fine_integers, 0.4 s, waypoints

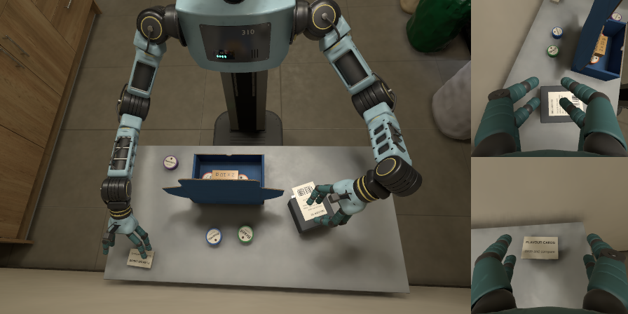R 694 -349 78, 72 -4 -69, -5 -100 0, 112, tips 19 -64 131, 19 64 131, -19 64 131, -19 -64 131. L 576 235 230, 19 -56 -81, -95 -31 0, 32, tips 19 24 131, 19 -23 131, -19 -23 131, -19 24 131. Base. Camera 716 70 966, -36 -9 -93, -5 100 -7
69352,-34856,7799,28746,-817,12214,11170,1858,-6421,13087,1857,6395,13094,-1857,6414,13072,-1857,-6406,13096,57569,23504,23001,21739,-15747,7143,3163,1856,2438,13137,1857,-2345,13126,-1857,-2348,13119,-1857,2405,13114,0,0,0

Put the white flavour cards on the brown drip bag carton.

71208,-32597,7609,28468,-982,12631,11129,1858,-6394,13065,1857,6350,13063,-1857,6420,13066,-1857,-6413,13090,57547,23532,23010,21717,-15736,7152,3180,1856,2435,13140,1857,-2382,13134,-1857,-2386,13127,-1857,2408,13121,3,-2,0
